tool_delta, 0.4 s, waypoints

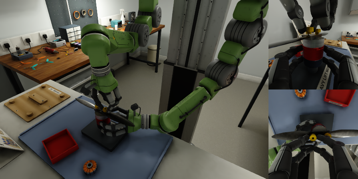R -100 386 467, 4 100 7, -83 -1 55, 18, tips 19 -17 147, 18 17 147, -18 7 143, -18 -8 143. L -121 463 464, -100 0 5, 5 0 100, 49, tips 18 32 146, 18 -33 146, -18 -34 146, -18 33 146. Base. Camera 549, 0 56 83, 100 0 0

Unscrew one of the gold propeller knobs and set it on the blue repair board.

R506487499509500602505t500498500i500503500m500507502r500493502 L500500500500500500485t500466486i500547478m500548478r500454480 B500500500
